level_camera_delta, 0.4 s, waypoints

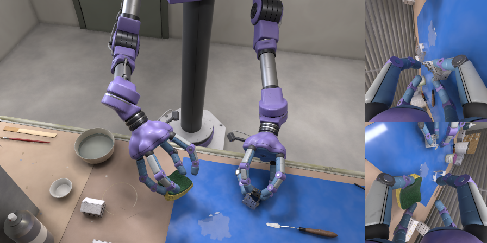R -1 704 392, 58 59 -56, -18 -58 -80, 84, tips 0 -54 179, 50 0 179, 0 50 179, -56 3 180. L 227 761 385, -29 33 -90, -61 67 44, 49, tips 0 38 178, 31 0 176, 0 -31 175, -37 -2 178. Camera 825, 1 76 65, 100 -2 0

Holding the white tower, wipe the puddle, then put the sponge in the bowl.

R413492557507486508497t500503499i499500500m500499500r505497499 L500501500500500500496t500496499i500500500m500500500r506506498
